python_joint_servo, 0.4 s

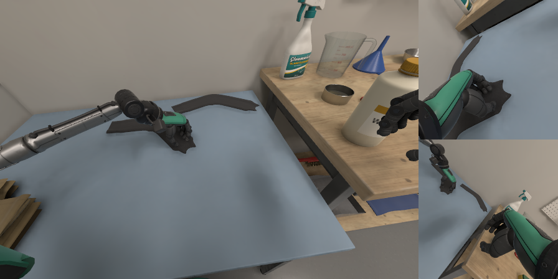R joints 110 99 -72 141 100 -55 12, 410 -213 1032, 22 15 -96, 79 55 26, 30, tips 15 24 124, 21 69 125, 4 69 125, -13 70 122, -28 72 109. L joints 62 68 -55 110 73 -55 5, 540 234 816, -1 0 -100, -83 55 0, 26, tips 15 -26 124, 21 -67 126, 5 -67 125, -13 -68 121, -28 -71 109. Torso joints 172. Base. Head 14 33. Camera 180 21 1217, 68 20 -71, 24 -97 -5
right.servo_j([1.914, 1.721, -1.252, 2.462, 1.740, -0.960, 0.213])
right.gripper.move(0.030)
right.move_thumb(0.015, 0.024, 0.124)
right.move_index(0.021, 0.069, 0.125)
right.move_middle(0.004, 0.069, 0.125)
right.move_ring(-0.013, 0.070, 0.122)
right.move_little(-0.028, 0.072, 0.109)
left.servo_j([1.080, 1.178, -0.957, 1.916, 1.272, -0.962, 0.082])
left.gripper.move(0.026)
left.move_thumb(0.015, -0.026, 0.124)
left.move_index(0.021, -0.067, 0.126)
left.move_middle(0.005, -0.067, 0.125)
left.move_ring(-0.013, -0.068, 0.121)
left.move_little(-0.028, -0.071, 0.109)
torso.move(0.172)
base.move(0.000, 0.000, 0.000)
head.move(0.244, 0.574)

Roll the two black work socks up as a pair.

right.servo_j([1.914, 1.720, -1.251, 2.462, 1.739, -0.960, 0.214])
right.move_middle(0.004, 0.070, 0.125)
right.move_little(-0.027, 0.073, 0.109)
left.servo_j([1.075, 1.135, -0.973, 2.000, 1.168, -0.999, 0.217])
left.gripper.move(0.027)
left.move_index(0.021, -0.068, 0.126)
left.move_middle(0.004, -0.068, 0.125)
left.move_ring(-0.012, -0.069, 0.121)
left.move_little(-0.028, -0.070, 0.109)
